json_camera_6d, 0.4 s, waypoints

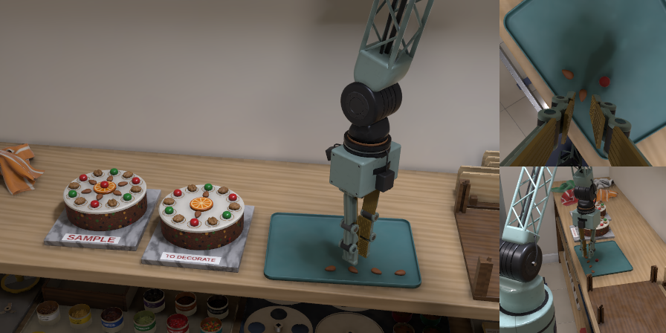R 224 172 1385, 0 87 48, 74 -32 59, 26. Camera 883, 0 -88 -48
{"arm": {"position": [0.224, 0.172, 1.385], "rotation": [-0.670, -0.360, 0.649, 0.742, -0.324, 0.586], "gripper": 0.026}}

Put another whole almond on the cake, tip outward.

{"arm": {"position": [0.223, 0.203, 1.403], "rotation": [-0.664, -0.363, 0.654, 0.748, -0.321, 0.581], "gripper": 0.026}}
